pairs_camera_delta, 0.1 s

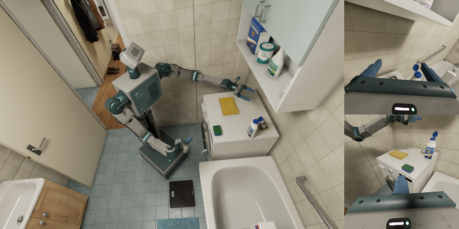R 141 186 1226, 69 -37 62, 71 48 -51, 0. L 612 -150 1265, 82 49 -30, -57 62 -54, 110. Camera 1305, -14 -62 -77

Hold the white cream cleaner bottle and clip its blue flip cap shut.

R: position x=+0 y=+0 z=+0 grip=+1 | L: position x=+12 y=+59 z=+23 rotation rx=-3.2 ry=+9.6 rz=+2.0
